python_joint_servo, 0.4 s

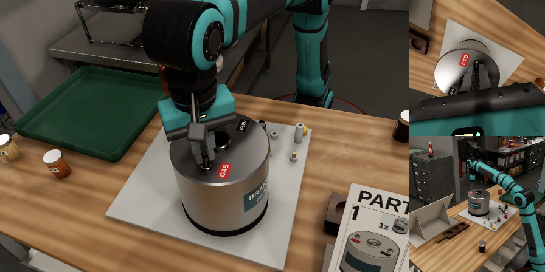R joints -3 19 62 0 99 132, 833 46 245, 0 0 -100, 79 -62 0, 12. Base. Camera 1112 296 652, -54 -47 -70, -57 82 -11
arm.servo_j([-0.060, 0.331, 1.074, 0.000, 1.732, 2.298])
arm.gripper.move(0.012)
base.move(0.000, 0.000, 0.000)

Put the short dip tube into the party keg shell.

arm.servo_j([-0.060, 0.321, 1.118, -0.001, 1.697, 2.298])
arm.gripper.move(0.000)
